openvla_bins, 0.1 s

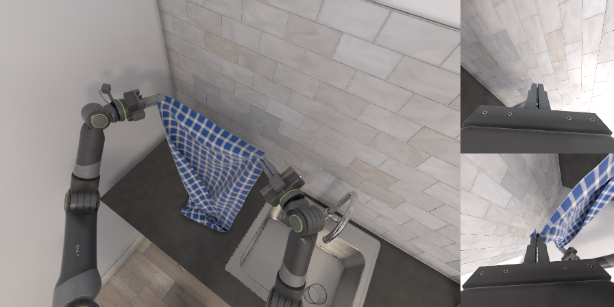R 109 33 726, -39 -64 66, -74 65 19, 2. L -236 -187 806, 77 -38 52, 41 -33 -85, 2. Camera 1267, 6 -56 -83

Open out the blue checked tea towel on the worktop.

131 119 117 136 134 131 11 131 119 117 135 128 128 0
